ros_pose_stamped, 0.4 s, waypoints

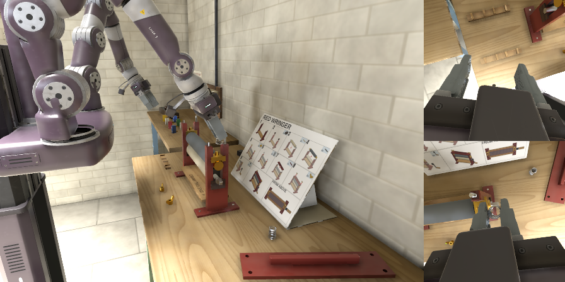R 448 -195 282, 48 1 -88, 3 -100 1, 21. L 328 399 276, 49 -23 -84, -43 -90 0, 72. Base. Camera 184 -898 499, 31 90 -30, 95 -32 -1
right_pose: {position: {x: 0.4483, y: -0.1946, z: 0.2816}, orientation: {x: 0.969, y: 0.014, z: 0.247, w: 0.001}}
right_gripper: {position: 0.0211}
left_pose: {position: {x: 0.3279, y: 0.3988, z: 0.2757}, orientation: {x: 0.936, y: -0.209, z: 0.275, w: 0.063}}
left_gripper: {position: 0.0716}
base: {forward: 0.0000, left: 0.0000, turn_left: 0.000}

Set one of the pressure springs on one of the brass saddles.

right_pose: {position: {x: 0.4544, y: -0.1566, z: 0.2989}, orientation: {x: 0.963, y: 0.002, z: 0.268, w: -0.005}}
right_gripper: {position: 0.0152}
left_pose: {position: {x: 0.3287, y: 0.3993, z: 0.2756}, orientation: {x: 0.936, y: -0.209, z: 0.275, w: 0.062}}
